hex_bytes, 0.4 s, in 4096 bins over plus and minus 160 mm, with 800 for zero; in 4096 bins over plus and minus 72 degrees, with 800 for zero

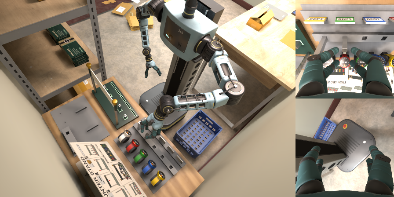R 170 1318 1067, 34 79 -51, -89 45 11, 112, tips 19 -66 131, 19 66 131, -19 66 131, -19 -66 131. L 83 929 364, -32 91 -27, 63 0 -77, 27, tips 19 22 131, 19 -21 131, -19 -21 131, -19 21 131. Base. Camera 1880, 8 85 52, 100 -9 0

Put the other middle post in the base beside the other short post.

8008008008008008000008008008008008008008008008008008008008047F89488007FB7F9D7C8007CB7F88008597F380085D7EA8007A87EE800800800
